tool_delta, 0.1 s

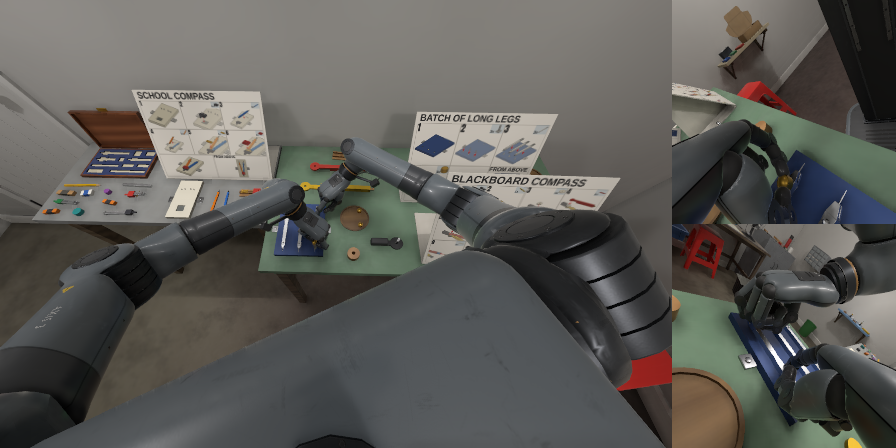R -22 676 435, -13 99 -8, -85 -15 -51, 0, tips 35 77 94, 30 110 121, 6 40 65, -13 37 60. L -65 675 299, 0 100 1, -91 -1 41, 2, tips 17 -33 107, 25 -57 108, 6 -45 63, -14 -42 57. Base. Head -24 61. Camera 696, 0 88 48, 100 0 0

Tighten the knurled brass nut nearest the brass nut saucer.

R500499503501500500501t500500500i500497501m500500500r500500500 L501498500501501534498t501494498i500505498m500500500r500501501 B500500500
